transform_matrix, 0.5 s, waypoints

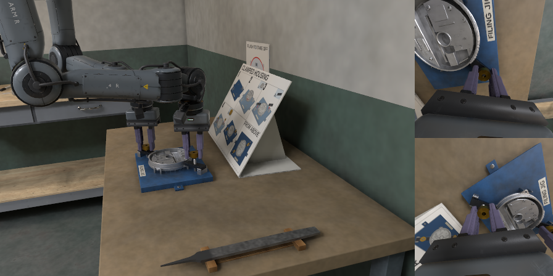R 399 -136 72, 0 0 -100, -97 26 0, 26. L 264 9 55, 0 0 -100, -97 26 0, 27. Base. Camera 300 -1014 431, 15 93 -34, 98 -17 -5
right matrix: -0.260 -0.966 -0.001 0.399 -0.966 0.260 0.000 -0.136 0.000 0.001 -1.000 0.072; gripper: 0.026
left matrix: -0.261 -0.965 -0.004 0.264 -0.965 0.261 -0.003 0.009 0.004 0.003 -1.000 0.055; gripper: 0.027
base: 0.000 0.000 0.000

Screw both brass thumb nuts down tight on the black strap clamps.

right matrix: -0.260 -0.966 -0.001 0.400 -0.966 0.260 0.000 -0.137 0.000 0.001 -1.000 0.065; gripper: 0.000
left matrix: -0.261 -0.965 0.000 0.265 -0.965 0.261 -0.003 0.009 0.003 -0.001 -1.000 0.055; gripper: 0.014
